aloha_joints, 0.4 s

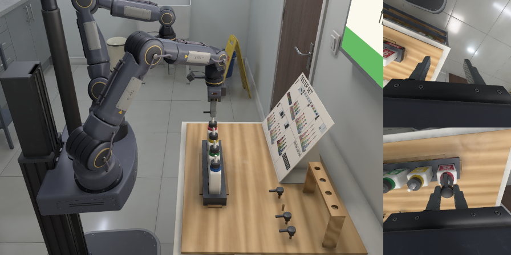R joints -46 51 -16 71 -4 71 42, 480 80 213, 0 0 -100, 10 99 0, 24. L joints -9 -8 -15 109 -22 78 12, 319 329 295, 0 0 -100, -23 97 0, 67. Torso joints 539. Base. Camera 293 -1119 907, 7 84 -53, 100 -9 0
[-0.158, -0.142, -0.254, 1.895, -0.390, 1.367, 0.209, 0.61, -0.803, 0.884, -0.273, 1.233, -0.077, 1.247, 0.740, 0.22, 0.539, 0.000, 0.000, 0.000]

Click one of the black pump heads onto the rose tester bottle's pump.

[-0.157, -0.139, -0.255, 1.892, -0.390, 1.367, 0.209, 0.61, -0.796, 0.898, -0.272, 1.248, -0.076, 1.218, 0.738, 0.10, 0.539, 0.000, 0.000, 0.000]
